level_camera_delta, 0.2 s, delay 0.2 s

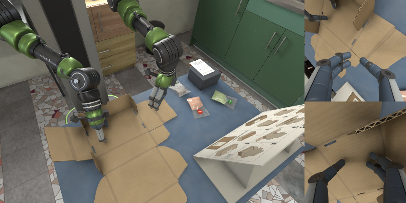R -173 615 352, 6 100 2, -24 0 97, 54, tips 0 -33 146, 12 42 149, -12 33 147. L 35 541 438, -24 89 -38, 44 45 78, 20, tips 0 19 146, 12 -18 146, -12 -18 147. Base. Camera 640, 2 77 64, 100 -3 0

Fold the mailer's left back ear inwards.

R548505532500500498497t500499500i500492498m500499500 L551546443491555506501t500500500i500499500m500500500 B500500500
